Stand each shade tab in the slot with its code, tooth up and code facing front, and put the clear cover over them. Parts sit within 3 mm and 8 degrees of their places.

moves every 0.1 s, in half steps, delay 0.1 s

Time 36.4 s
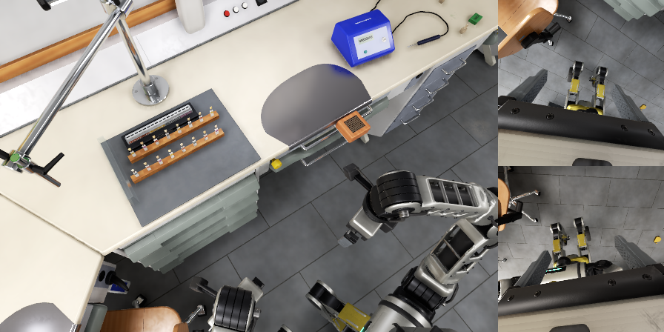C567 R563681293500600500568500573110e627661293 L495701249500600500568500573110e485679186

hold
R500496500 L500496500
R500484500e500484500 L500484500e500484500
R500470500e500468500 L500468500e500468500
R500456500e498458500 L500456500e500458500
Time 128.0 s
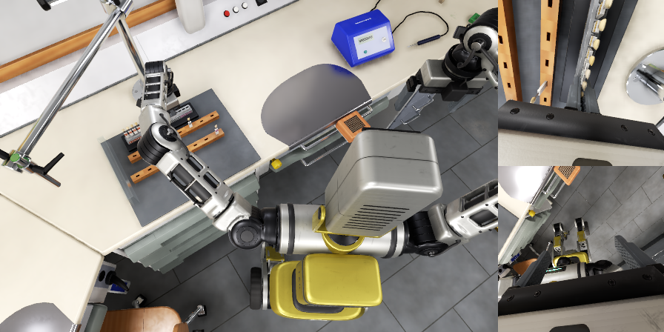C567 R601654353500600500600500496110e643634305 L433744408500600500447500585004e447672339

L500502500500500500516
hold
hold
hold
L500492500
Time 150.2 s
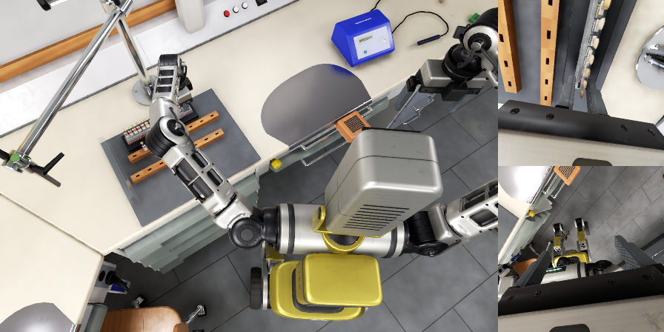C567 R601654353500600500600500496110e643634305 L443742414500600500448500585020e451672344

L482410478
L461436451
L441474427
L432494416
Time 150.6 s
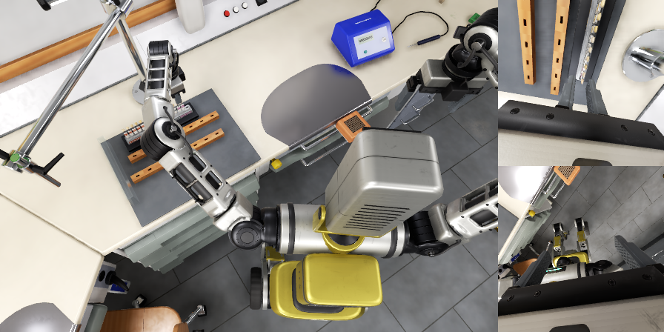C567 R601654353500600500600500496110e643634305 L439726409500600500448500585020e449666338

L432500414
L434502414
L434506414e450536418
L436518419
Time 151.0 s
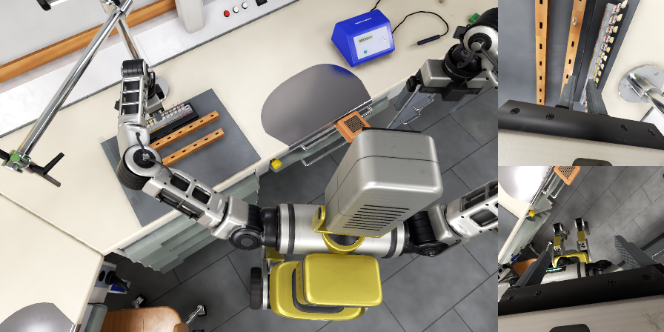C567 R601654353500600500600500496110e643634305 L424725391500600500448500585020e438668320

L444532431
L464538457
L484534479
L495520494
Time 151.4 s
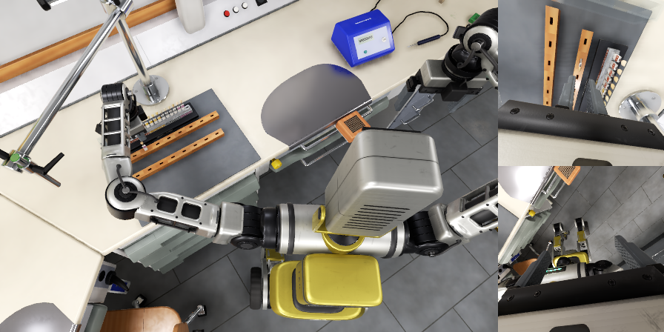C567 R601654352500600500600500496110e643634305 L413731377500600500448500585020e430678307

hold
hold
L500500500
hold
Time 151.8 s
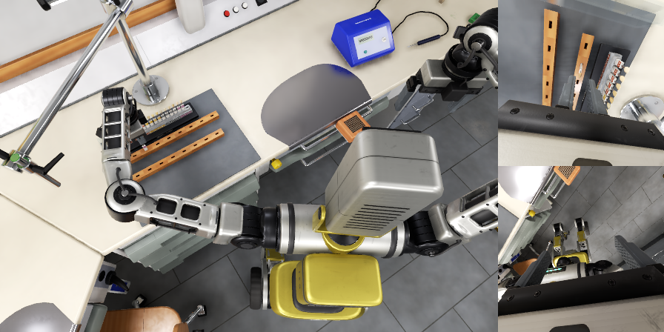C567 R601654353500600500600500496110e643634305 L412733376500600500448500585020e429679306

hold
L500500498
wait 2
L500506500
L500532500
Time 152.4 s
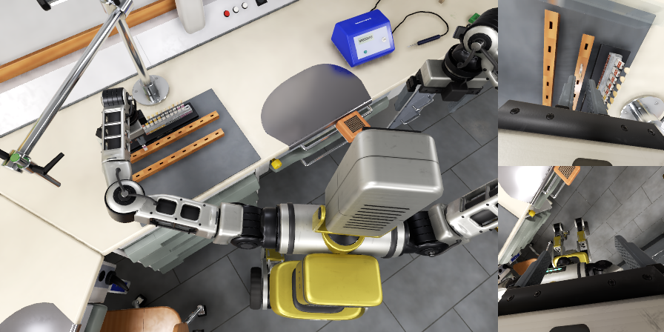C567 R601654353500600500600500496110e643634305 L412733376500600500448500585020e429680306

L498560498
L498566500
L500556500
L500532500
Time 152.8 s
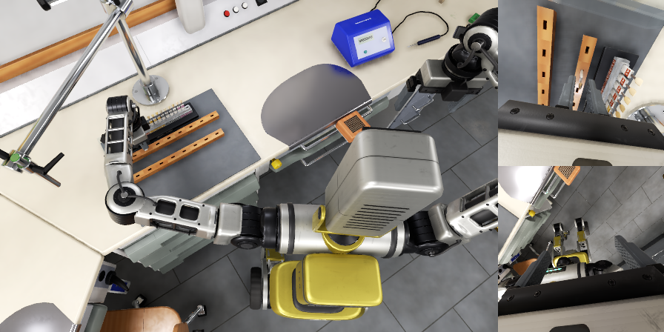C567 R601654353500600500600500496110e643634305 L412743376500600500448500585020e428684306

L500514500
hold
hold
L500500500500500500480
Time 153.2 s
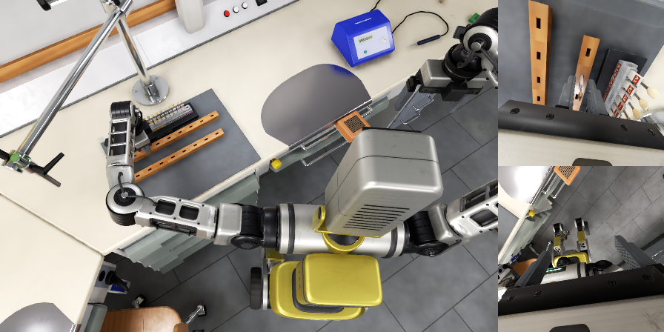C567 R601654353500600500600500496110e643634305 L412748376500600500448500585020e428686306

hold
hold
hold
L500496500
L500474500
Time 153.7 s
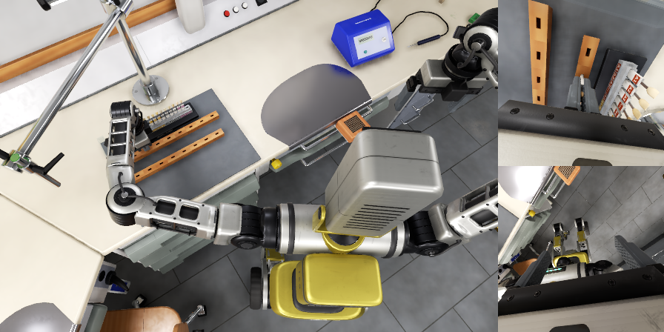C567 R601654353500600500600500496110e643634305 L412748376500600500448500585004e428686306

L500444502
L507416505
L519406514
L545428534
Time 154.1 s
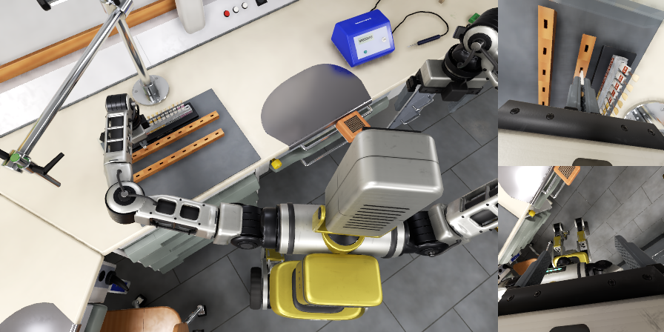C567 R601654353500600500600500496110e643634305 L413737376500600500448500585004e429681306

L571462554
L584486567
L589496572
L589500572
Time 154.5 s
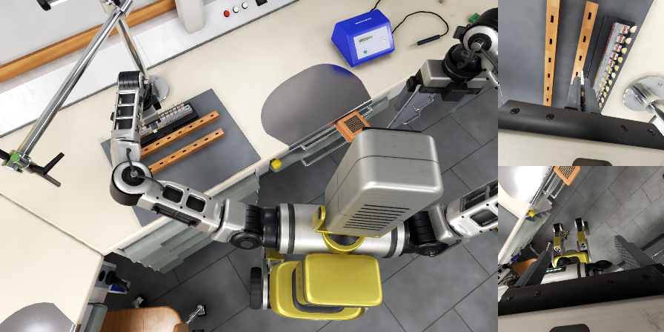C567 R601654353500600500600500496110e643634305 L426727386499600499448501585004e435669315

L585502575
L579500579
L568504584
L531520579
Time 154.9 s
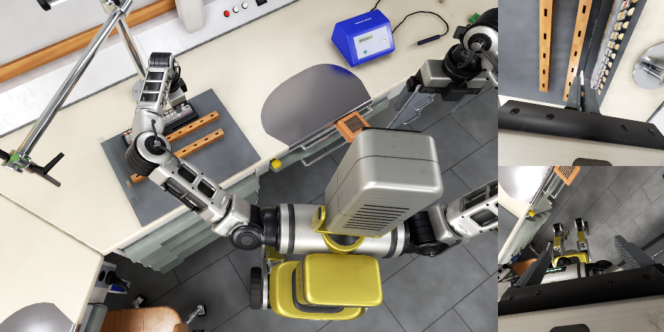C567 R601654353500600500600500496110e643634305 L444727402500600499448501585004e446664331

L494536567
L480542540
L485540515
L492524501
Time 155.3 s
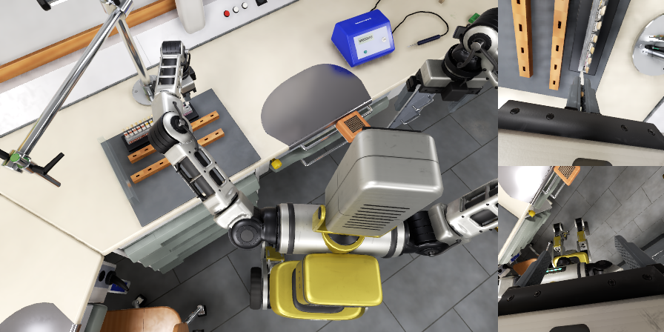C567 R601654353500600500600500496110e643634305 L447733416500600499448501585004e454669345

hold
hold
hold
L500500500
L500502500
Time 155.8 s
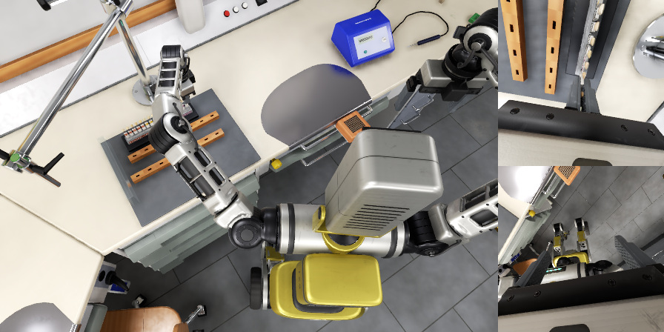C567 R601654353500600500600500496110e643634305 L446736416500600500448500585004e454670345

L498506500
L498508500
L500510500
L500512500
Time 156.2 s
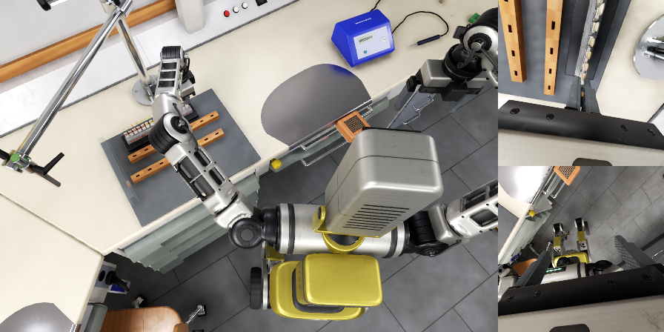C567 R601654353500600500600500496110e643634305 L446738416500600500448500585004e454671346

L500512500
L500512500
L500512500
L500512500
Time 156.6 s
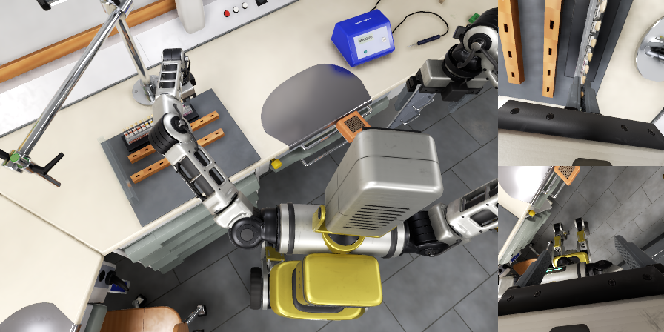C567 R601654353500600500600500496110e643634305 L446740416500600500448500585004e453672346

L500512500
L500512500
L500512500
L500512500
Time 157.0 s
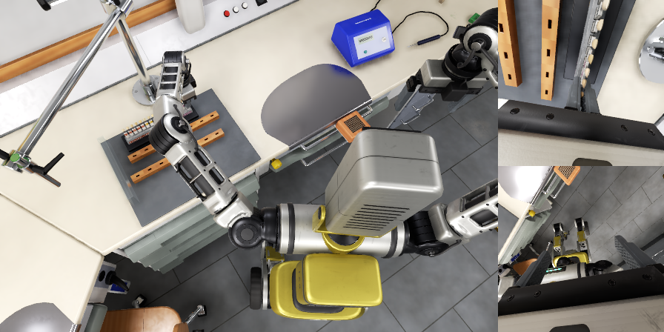C567 R601654353500600500600500496110e643634305 L446743416500600500448500585004e453672346

L500508500
hold
hold
L500502500500498500516
hold
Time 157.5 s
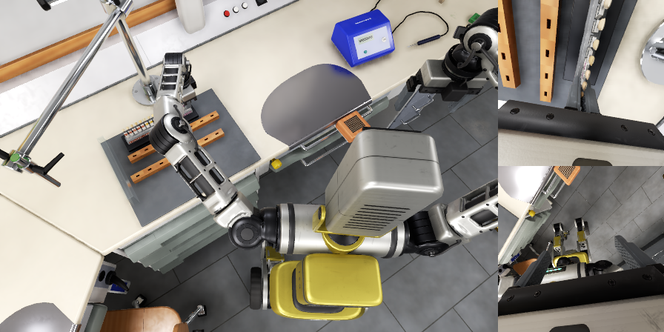C567 R601654353500600500600500496110e643634305 L446744416500600500448500585004e453673346

L500502500500500500500
hold
L498492498
L489476493
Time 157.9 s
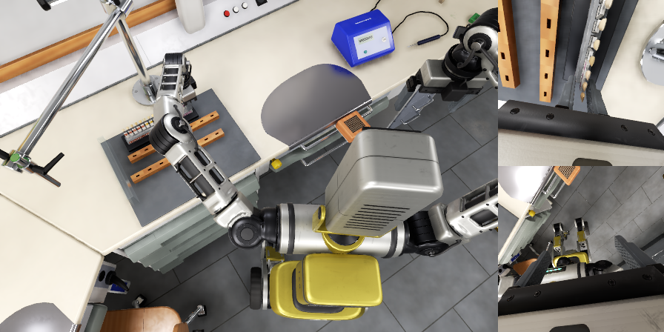C567 R601654353500600500600500496110e643634305 L446744416500600500447500585020e453673346

L476460482500496500530
L455450466500482500500
L437452451500466500500
L426460442500448500500e461490445
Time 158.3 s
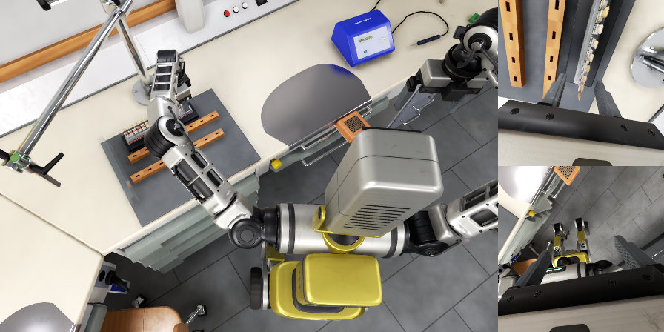C567 R601654353500600500600500496110e643634305 L441737412500600500443500582050e450670342

L422470441500436500500
L418480439500428500500
L418488439500424500500
L418496437498422500500
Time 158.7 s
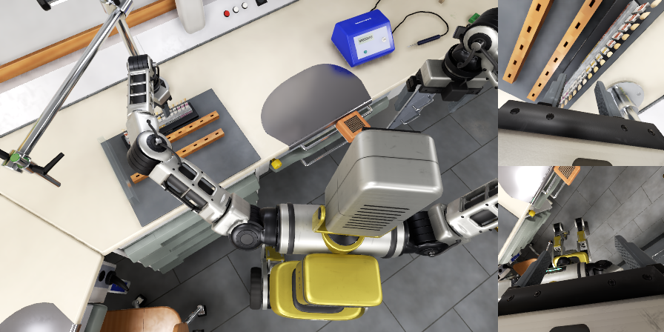C567 R601654353500600500600500496110e643634305 L424730400500600500413500549050e442668330

L418500437498422500500
L418500437500422502500
L418500437500426502500
L418500437500434500500
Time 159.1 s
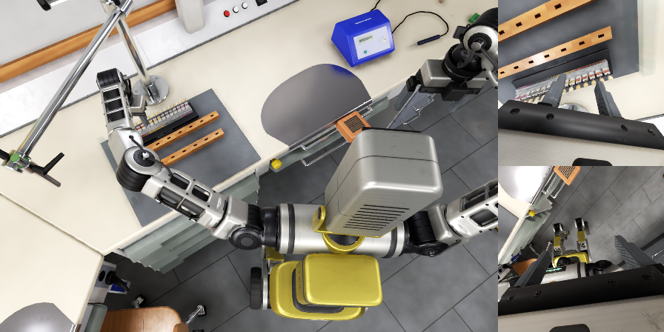C567 R601654353500600500600500496110e643634305 L407729386500600500400500493050e437670321

L420502439498444500500
L422504441498460500500
L431506448500474500500
L453514464
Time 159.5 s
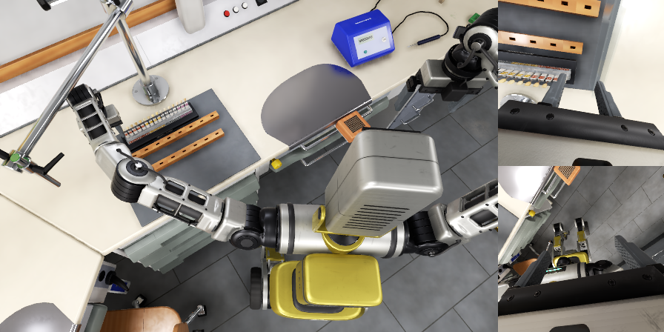C567 R601654353500600500600500496110e643634305 L390730373500600500412500453050e434673316

L474516482498498502500
L491510495
L498502498
hold
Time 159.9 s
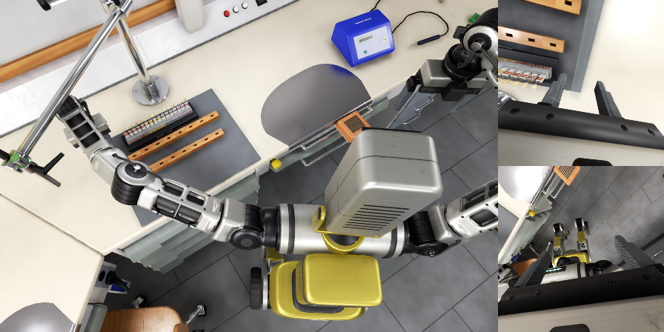C567 R601654353500600500600500496110e643634305 L383732368500600500414500449050e433676316

L500500500
L502506500500500500492
L504520498
L503538494
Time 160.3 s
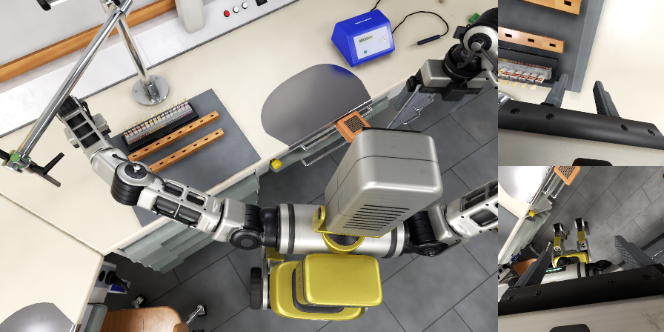C567 R601654353500600500600500496110e643634305 L383733368500600500414499449042e432676316

L503558494500498500500
L503566494
L502552496
L500532500
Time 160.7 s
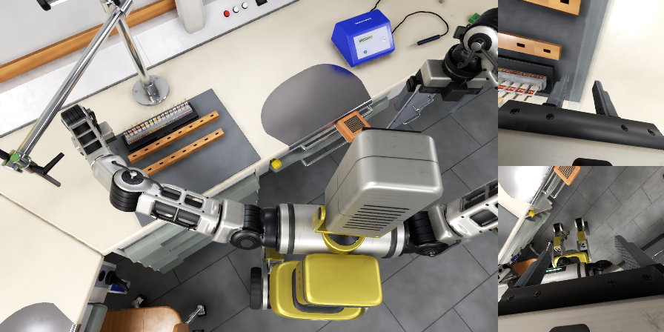C567 R601654353500600500600500496110e643634305 L384744367500600499415499448042e431680313

L500516502
L500506500502500500460
L500502500502500500460
L500500500500500500460
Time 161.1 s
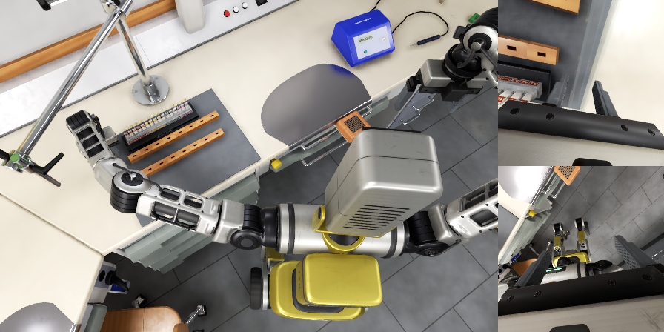C567 R601654353500600500600500496110e643634305 L384748367500600500415500448040e430682312

hold
L500494500
L500472500
L506444497500504500500
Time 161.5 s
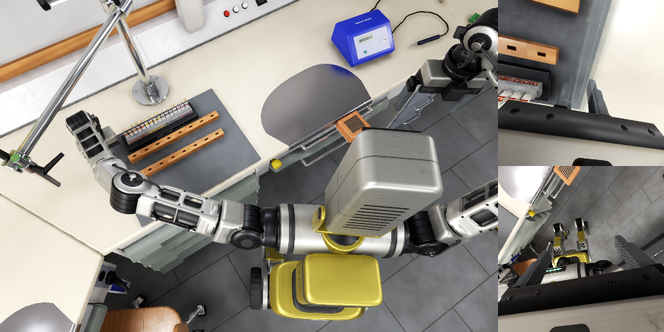C567 R601654353500600500600500496110e643634305 L384748367500600500415500448023e430681312

L523424492500516500500
L543418484498528500500
L565426482498546498500
L581438485498562498500
